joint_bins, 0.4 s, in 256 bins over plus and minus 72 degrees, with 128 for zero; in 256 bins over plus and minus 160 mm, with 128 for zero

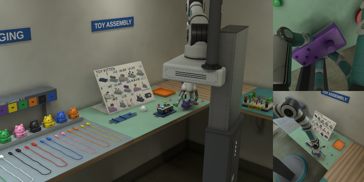R joints 66 65 100 0 15 123, 257 -439 37, 0 0 -100, -99 14 0, 40, tips 0 -30 145, 102 -33 138, 15 23 146, -14 23 145, -101 -33 139. Torso joints 871. Base. Camera -467 1634 811, 45 -84 -30, -88 -48 0

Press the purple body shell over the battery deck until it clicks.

116 112 149 127 123 146 42 128 128 128 124 129 131 129 127 127 127 127 128 129 128 129 128 128 128 128
